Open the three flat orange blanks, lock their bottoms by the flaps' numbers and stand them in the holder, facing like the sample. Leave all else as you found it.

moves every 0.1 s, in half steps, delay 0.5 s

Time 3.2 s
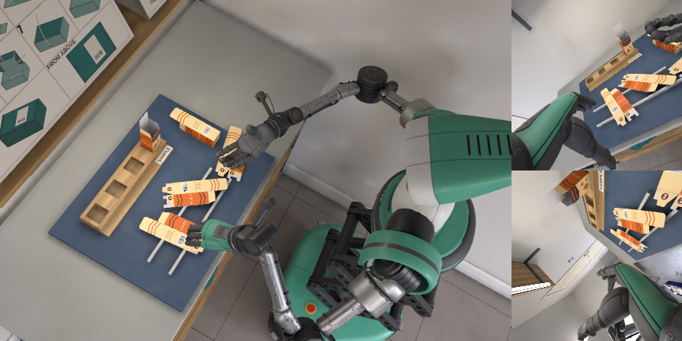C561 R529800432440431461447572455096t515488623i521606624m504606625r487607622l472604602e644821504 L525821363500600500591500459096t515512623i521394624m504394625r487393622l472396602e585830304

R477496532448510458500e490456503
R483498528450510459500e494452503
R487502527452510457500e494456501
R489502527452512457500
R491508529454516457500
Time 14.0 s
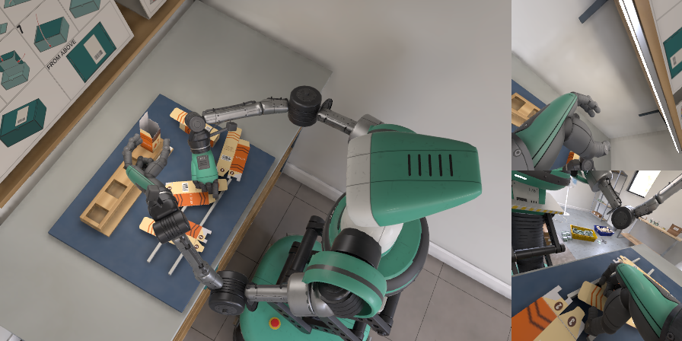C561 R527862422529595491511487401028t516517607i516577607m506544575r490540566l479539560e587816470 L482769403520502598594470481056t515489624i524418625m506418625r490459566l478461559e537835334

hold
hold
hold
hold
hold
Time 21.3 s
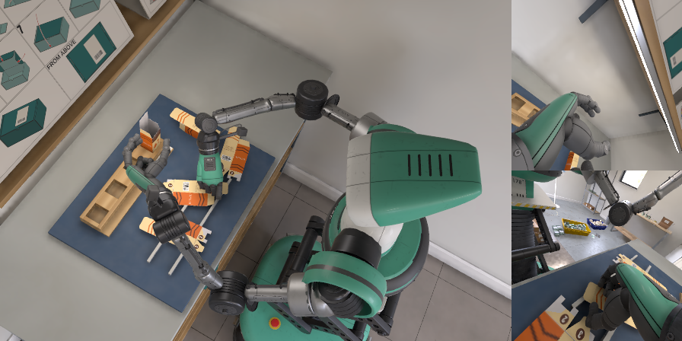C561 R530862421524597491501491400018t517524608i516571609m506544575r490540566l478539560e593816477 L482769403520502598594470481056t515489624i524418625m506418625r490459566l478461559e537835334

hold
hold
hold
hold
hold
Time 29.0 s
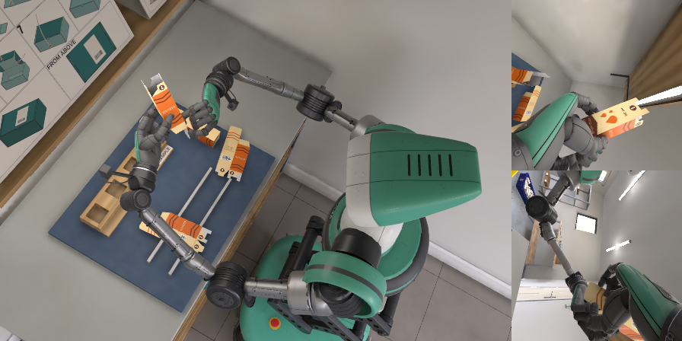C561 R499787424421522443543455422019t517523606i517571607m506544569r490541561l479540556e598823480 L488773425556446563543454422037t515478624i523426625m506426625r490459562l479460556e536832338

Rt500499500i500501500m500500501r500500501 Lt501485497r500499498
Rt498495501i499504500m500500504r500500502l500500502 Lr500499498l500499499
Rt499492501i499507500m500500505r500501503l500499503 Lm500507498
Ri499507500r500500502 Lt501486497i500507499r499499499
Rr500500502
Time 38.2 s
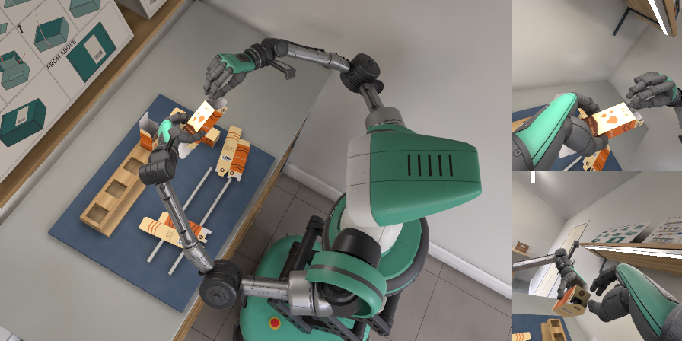C561 R517781449444559441445421473013t515532624i523561625m506561625r490540566l478539559e630808500 L507794431573547550563485424037t516479624i524427625m506427625r490457556l478458551e530820336

R525470474
R529486469
R531496471
R522510478
R509518487
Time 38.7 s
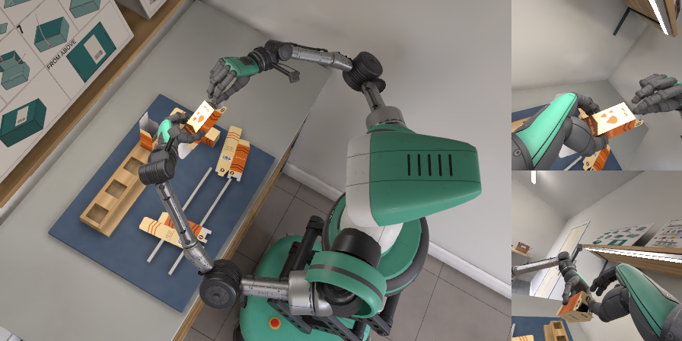C561 R520778446444559442445421473013t515532624i523561625m506561625r490540566l478539559e632806501 L507794431573547550563485424037t516479624i524427625m506427625r490457556l478458551e530820335

R494518501
R484510514
R482508518
R482508514
R485508507
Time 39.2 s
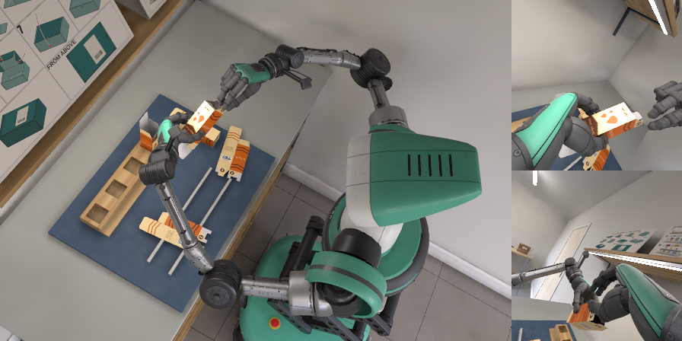C561 R526777439444559442445421474013t515532624i523561625m506561625r490540566l478539559e636803502 L507794431573547550563485424037t516479624i524427625m506427625r490457556l478458551e530820336

R487506505
R495492512
R501476526500500502500
R506464537491504511500
R510466537484506520500
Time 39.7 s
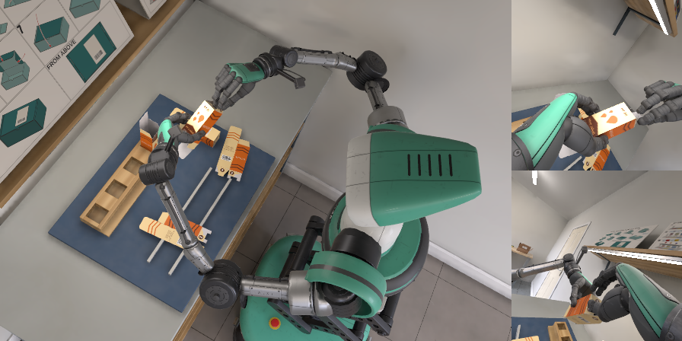C561 R522780442444559441445421473013t516532624i523561625m506561625r490540566l478539559e635805501 L507794431573547550563485424037t516479624i524427625m506427625r490457556l478458551e530820335

R508478525486504517500
hold
R498496500
hold
hold
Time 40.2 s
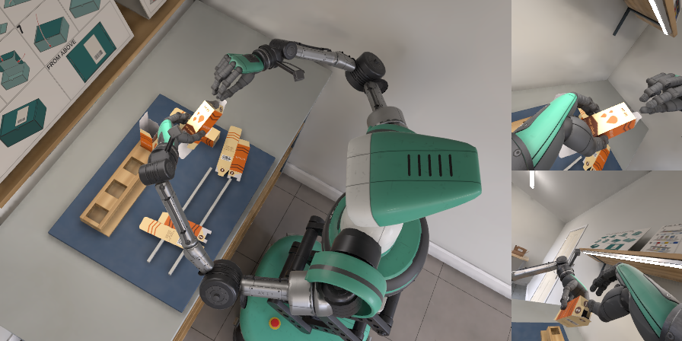C561 R522775448440553440449417477013t516532624i523561625m506561625r490540566l478539559e634807501 L507794431573547550563485424037t516479624i524427625m506427625r490457556l478458551e530820335

hold
R520532504519494476500e517466506
R534560505537488454500e517444508
R518552498542488448500
R490532483537490454500
R472516475530492463500
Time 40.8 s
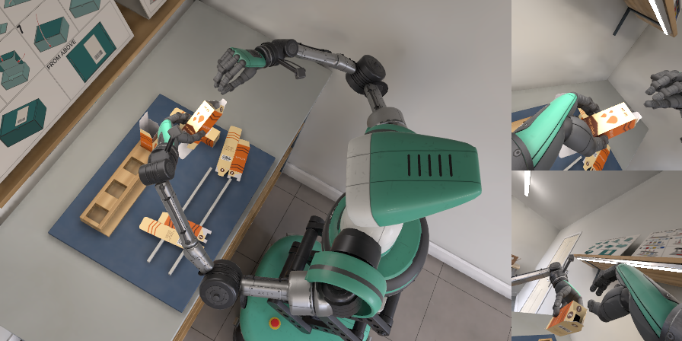C561 R522773450437547439453414481013t516532624i523561625m506561625r490540566l478539559e635810501 L507794431573547550563485424037t516479624i524427625m506427625r490457556l478458551e530820335

R472512475525494472500
R482508482516496482500
R491500491509498491500
R496496496504500496500
R496494496i500501501
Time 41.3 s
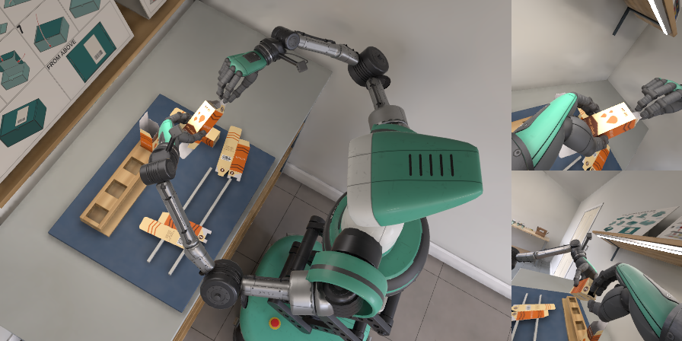C561 R526784450463578451431441458014t516532624i523561625m506561625r490540566l478539559e632800501 L507794431573547550563485424037t516479624i524427625m506427625r490457556l478458551e530820335

R494490495m500501501
R492488495
R492488497495500506500
R494488497491502511500i501501500
R498488500479506524500
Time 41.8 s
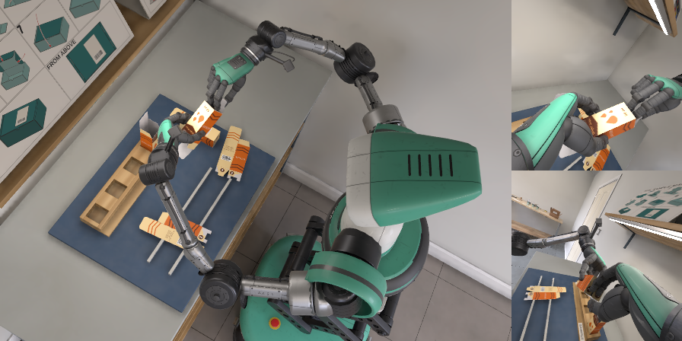C561 R522786446477589461425458449013t516532624i523561625m506561625r490540566l478539559e621794498 L507794431573547550563485424037t516479624i524427625m506427625r490457556l478458551e530820335

R502488502470508537500
R502490502466510541500e555550516
R500490500466510541500i499499500e543550508 Lt500486497i499507499m500507498
R496494498472508533500e530546503
R494500495479506524500
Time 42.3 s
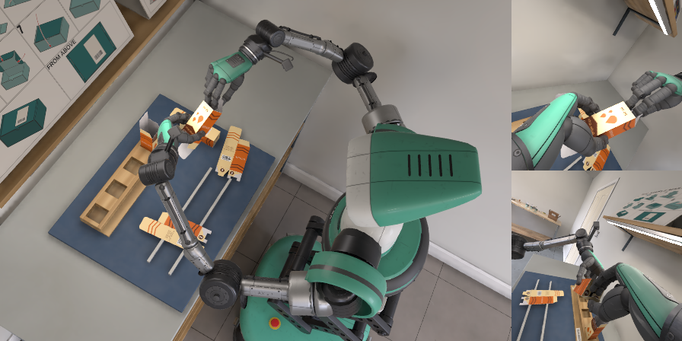C561 R520783445474587458426454451014t515532624i524561626m506561626r490540566l478539559e620794498 L507794431573547550563485424037t516479624i524427625m506427625r490457556l478458551e530820335

R495502493488502515500
R497504494
R498502496
R500500500
R509490509498502502500
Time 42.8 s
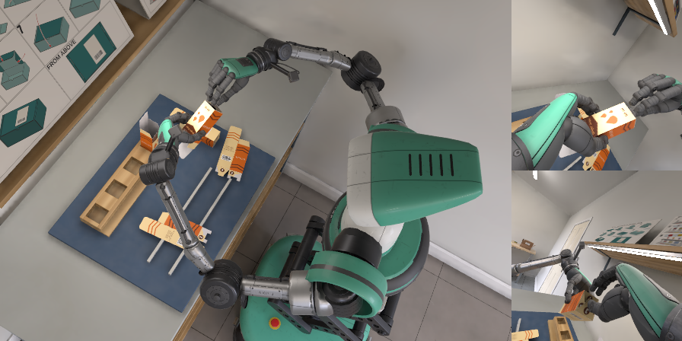C561 R518780445444558441445421474014t515532624i523561626m506561626r490540566l478539559e631808500 L507794431573547550563485424037t515479624i524427625m506427625r490457556l478458551e531820335

R518478520493502505500
R525464535491502509500
R524458543491502511500
R515470530493502509500
Lt501486497
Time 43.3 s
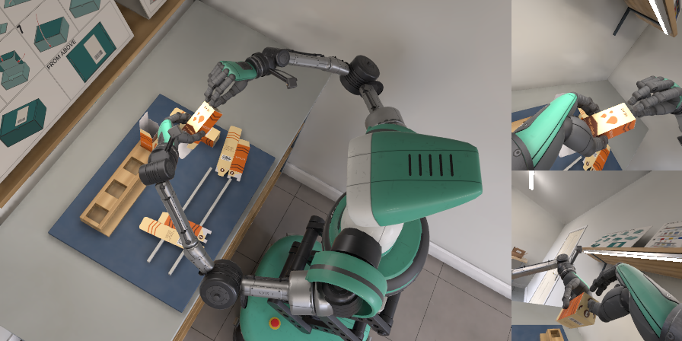C561 R517780444441554440449417477014t515532624i523561626m506561626r490540566l478539559e630810500 L507794431573547550563485424037t515479624i524427626m506427625r490457556l478458551e531820335

hold
hold
hold
hold
R515526495516496482500
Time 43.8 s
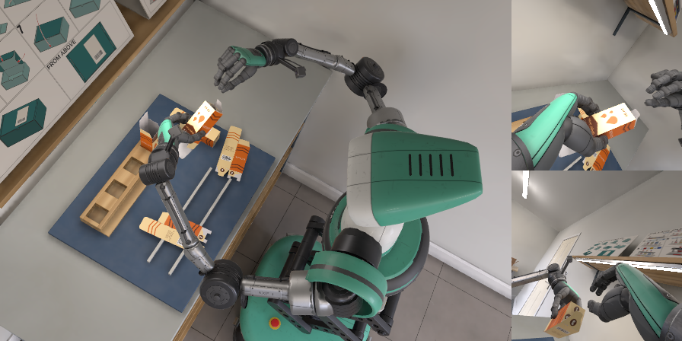C561 R522772452436545438455412484014t515532624i523561626m506561626r490540566l478539559e635812500 L507794431573547550563485424037t515479624i524427626m506427625r490457556l478458551e531820335

R525550491532494465500
R514550483525496472500
R490536477e492488501
R480516478
R479498486500500498500
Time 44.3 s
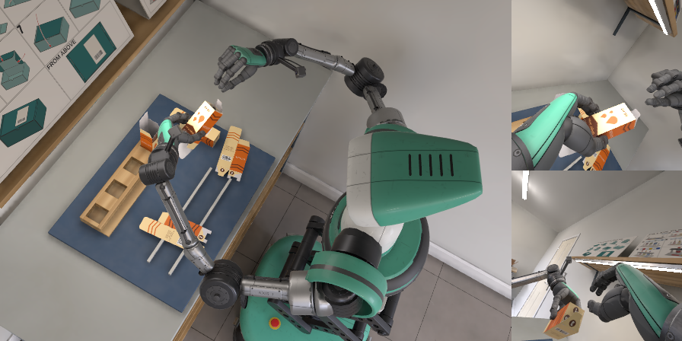C561 R523774451439550438451415480014t515532624i523561626m506562626r490540566l478539559e636811501 L507794431573547550563485424037t515479624i524427626m506427625r490457556l478458551e531820335

R483490488
R487490489
R489492491500500502500
R489492493497500506500
R489494493491502513500
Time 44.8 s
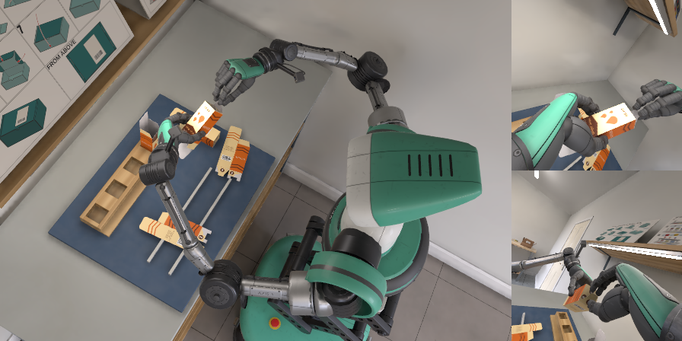C561 R522782447447564444441425470014t515532624i523561626m506562626r490540566l478539559e634806501 L507794431573547550563485424037t515479624i524427626m506427625r490457556l478458551e530820335

R493498493486504517500
R495502493489504513500
R495506493 Lt503485497i499507499
hold
R500500498t499500501
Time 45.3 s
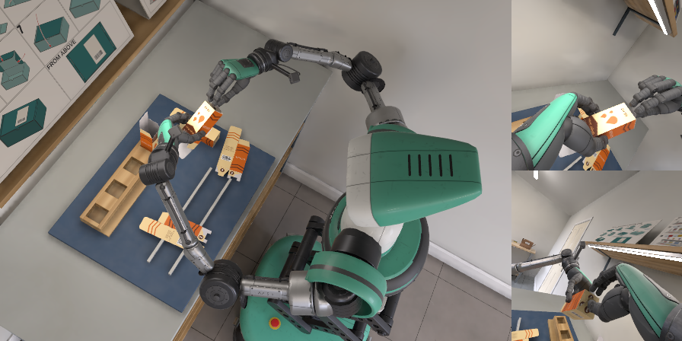C561 R519780445446562443443423471014t515532624i523561626m506562626r490540566l478539559e631806501 L507794431573547550563485424037t515479624i524427626m506427625r490457556l478458551e530820335

R509492507498500502500
R518480520495502506500
R525464535493502511500
R524456541491502513500
R515470530493502507500
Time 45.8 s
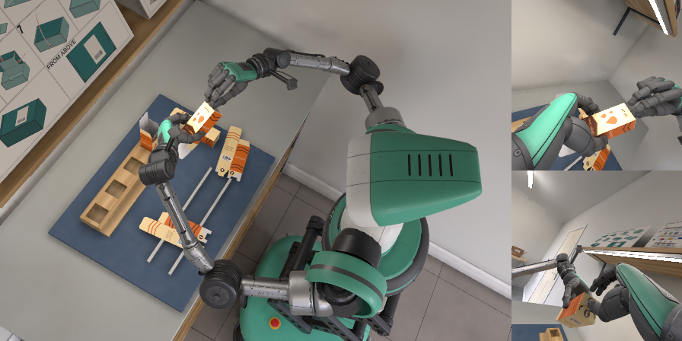C561 R517780444440554440448417477013t516533624i523561626m506562626r490540566l478539559e631810500 L507794431573547550563485424037t515479624i523427626m506427625r490457556l478458551e530820335

hold
hold
hold
hold
hold
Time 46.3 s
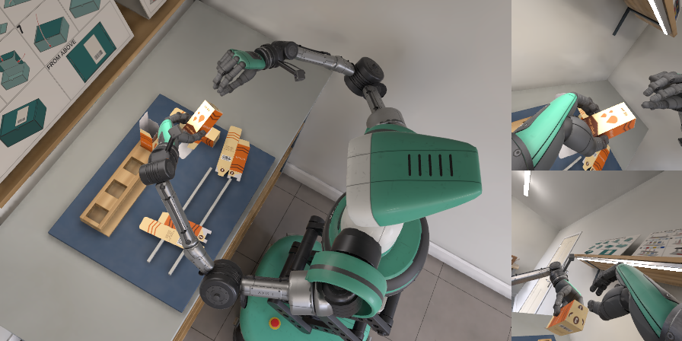C561 R522773451436546439454413483014t515532625i523561626m506562626r490540566l478539559e635812501 L507794431573547550563485424037t516479624i523426626m506427625r490457556l478458551e530820335

hold
Rt500499500i500503501m500499499 Lt500485497
Rt500490502i500514503m499492492
Rt500474502i498529502m499482475
Rt500463499i495536498m500485462
Rt500467496i495529495m501493466
Ri494515496m501500477
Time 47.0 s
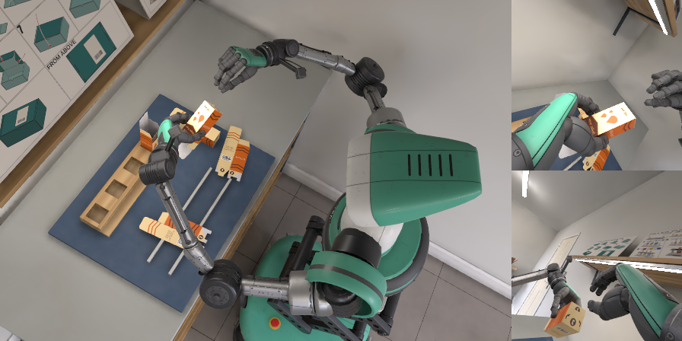C561 R522772451436546439454413483014t515532625i523562626m506561625r490540566l478539559e635812501 L507794431573547550563485424037t516479624i523426626m506427625r490457556l478458551e530820335

Rm500500489
Rm500500495
Rm500500498
B500503500
B501512500
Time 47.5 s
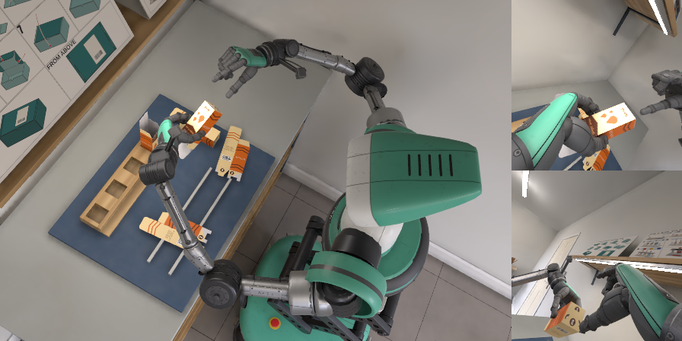C561 R522772451436546439454413483065t515493624i518603625m506543583r490540566l478539559e635812501 L507794431573547550563485424037t516479624i523427626m506427625r490457556l478458551e530820335

R500498498 B502525500
R497498492500500500500 B503538499
R493498485 B504549499
B504557500
B505562500
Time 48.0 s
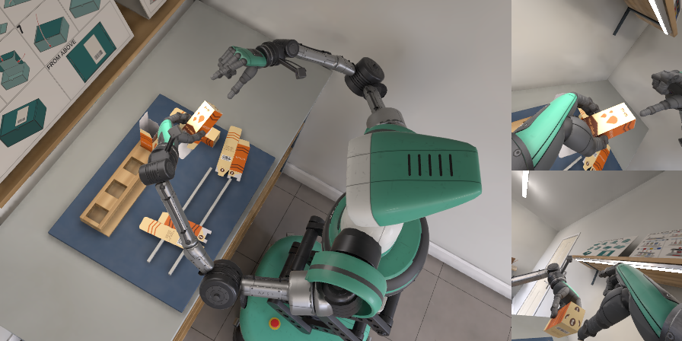C561 R522772451436545438454413483072t515488623i515605624m506544575r490540566l478539559e635812500 L507794431573547550563484424037t516479624i523427626m506427625r490457556l478458551e530820335

B505564499
B505562499
B504558500
B504551500
B503542499
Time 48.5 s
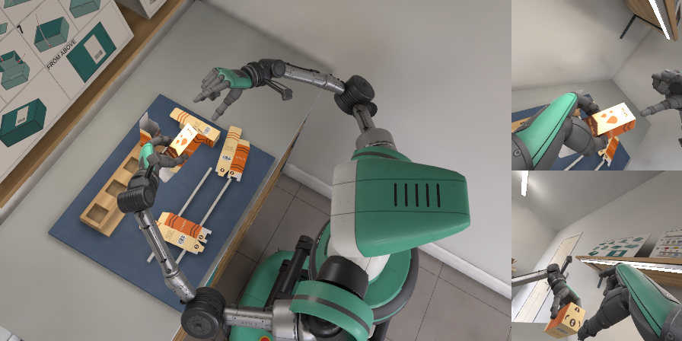C561 R509772427435545438454413484072t515488623i515605624m506544575r490540566l478539559e622812476 L494794407573547550563485424037t516479624i523427626m506427625r490457556l478458551e517820311

B502529499
B501516500
hold
hold
hold
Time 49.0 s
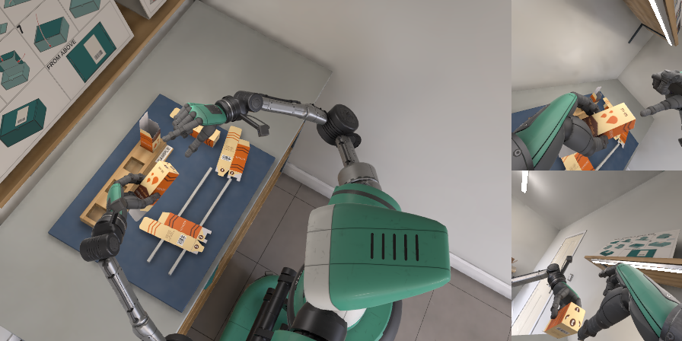C561 R496772403435546439454413483072t515488623i515605624m506544575r490540566l478539559e611812455 L481794383573547550562485423037t516479624i523427626m506427625r490457556l478458551e505820290

hold
hold
R504498502t501502501i500498501 L502510518500500502500
R513498513500502498500t501508501i500492501 L505522545499500508500
R519502530501506490500t500512501i499489501 L507536569499502528500
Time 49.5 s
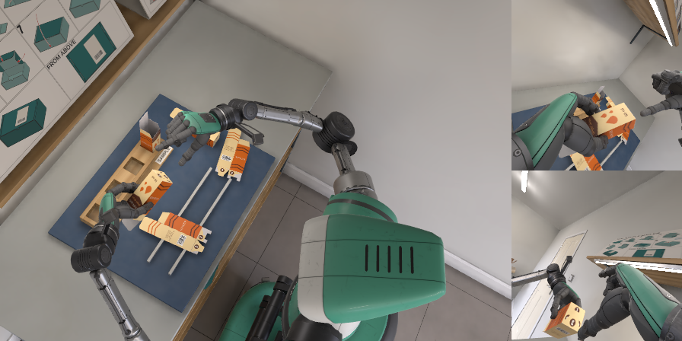C561 R494772399435545439454412484072t515488623i515605624m506544575r490540566l478539559e607812448 L479794379573547550562485423037t516479624i523427626m506427625r490457556l478458551e501820283

R524508541504510482500t500513501i500488500 L504544577497502548500
R525518547504512478500i500487491 L502544575496504560500
R527524551504512476500i500487485 L499542568496506562500
R530530557507512475500t500501497i501491484 L498540562496510562500
R532534562507514475500t500505493i500497493 L496538558496510562500
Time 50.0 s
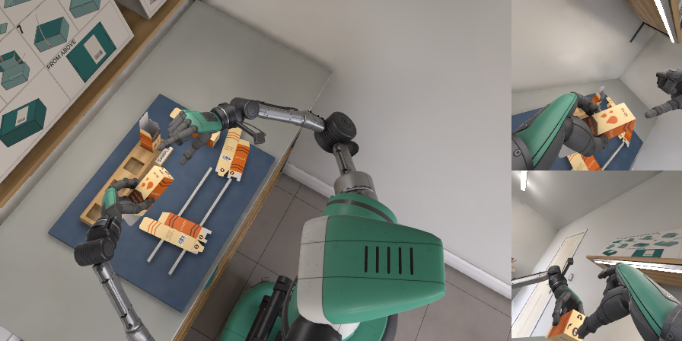C561 R495772400435546439453413484064t515492624i515599625m506544575r490540566l478539559e608812448 L479797384571550550563487423037t516479624i523427626m506427625r490457556l478458551e502820285

R532538564505514474500t500510485i500499497 L496534554494512562500
R533540566505514474500t501512490i500498499m500500499 L497532550494512562500
R535544566507514475500t501512501i502490496m500500497r500500498l501500498 L496532544494514560500
R535546566507516473500t499497502i500500499m501500500r500500501l501500500 L494530540492516557500
R536548564507516473500t499498493i499504501m500500501r500500501l500500501 L494526536492518557500
